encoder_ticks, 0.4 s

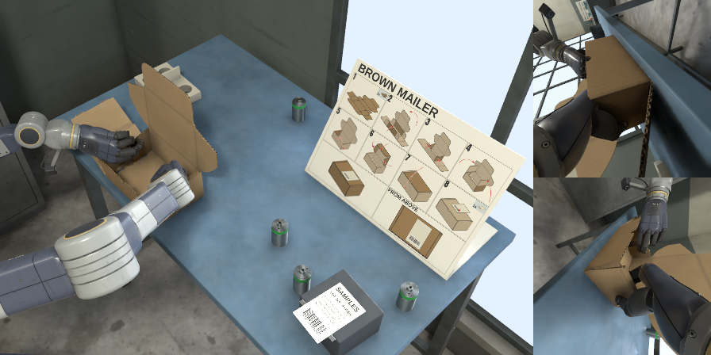R joints 30 107 -128 75 -12 25 71, 618 -103 846, 51 1 -86, -2 100 0, 4, tips 16 44 122, 22 63 123, 6 62 123, -10 44 56, -22 42 51. L joints 45 37 -65 93 53 -36 -95, 628 97 857, 93 2 -38, -2 100 -1, 0, tips 14 -41 123, 22 -52 124, 6 -51 126, -10 -43 56, -22 -41 51. Torso joints 472. Base. Camera 185 -862 1864, 45 49 -75, 74 -67 0
2391,3260,596,2905,1909,2327,2857,4,16,44,122,22,63,123,6,62,123,-10,44,56,-22,42,51,2555,2467,1306,3101,2654,1642,971,0,14,-41,123,22,-52,124,6,-51,126,-10,-43,56,-22,-41,51,472,0,0,2048

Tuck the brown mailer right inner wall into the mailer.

2389,3265,596,2905,1912,2333,2863,0,21,76,102,21,54,120,5,47,117,-11,43,56,-22,42,51,2559,2458,1295,3089,2661,1666,941,0,19,-76,102,19,-33,114,4,-30,112,-10,-43,56,-21,-41,52,472,0,0,2048
